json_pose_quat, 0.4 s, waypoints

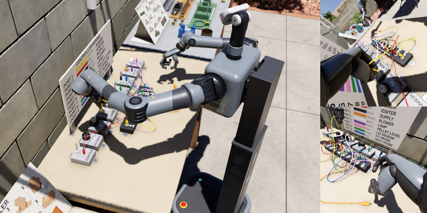R 496 -210 141, -17 38 -91, 88 47 3, 10, tips 17 28 107, 26 64 109, 6 44 74, -13 41 66. L 595 298 178, 3 -4 -100, -2 100 -5, 3, tips 17 -35 123, 24 -55 124, 6 -53 124, -14 -43 57. Base. Camera -343 1288 1361, 38 -64 -66, -85 -53 3
{"right": {"position": [0.496, -0.210, 0.141], "rotation": [0.175, -0.502, -0.838, -0.121], "gripper": 0.010, "thumb": [0.017, 0.028, 0.107], "index": [0.026, 0.064, 0.109], "middle": [0.006, 0.044, 0.074], "ring": [-0.013, 0.041, 0.066]}, "left": {"position": [0.595, 0.298, 0.178], "rotation": [0.015, -0.011, 1.000, -0.023], "gripper": 0.003, "thumb": [0.017, -0.035, 0.123], "index": [0.024, -0.055, 0.124], "middle": [0.006, -0.053, 0.124], "ring": [-0.014, -0.043, 0.057]}, "base": [0.000, 0.000, 0.000]}

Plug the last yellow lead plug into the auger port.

{"right": {"position": [0.479, -0.250, 0.090], "rotation": [0.057, -0.541, -0.838, -0.046], "index": [0.025, 0.065, 0.109], "middle": [0.006, 0.044, 0.075]}, "left": {"position": [0.599, 0.315, 0.122], "rotation": [0.000, 0.003, 1.000, -0.027], "gripper": 0.000, "thumb": [0.017, -0.044, 0.120], "index": [0.024, -0.051, 0.122], "middle": [0.006, -0.046, 0.120], "ring": [-0.013, -0.042, 0.056]}}
